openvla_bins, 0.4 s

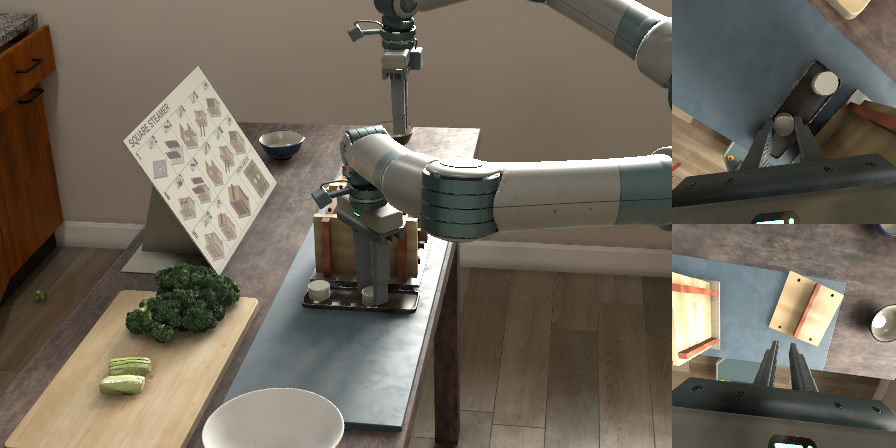R 129 -197 2246, 5 90 44, 20 -44 88, 20. L 62 114 1902, 5 90 43, -54 -34 77, 36. Base. Camera 976, -5 -90 -44

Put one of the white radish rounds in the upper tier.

128 128 128 128 128 128 40 126 82 113 128 121 125 68 128 128 128
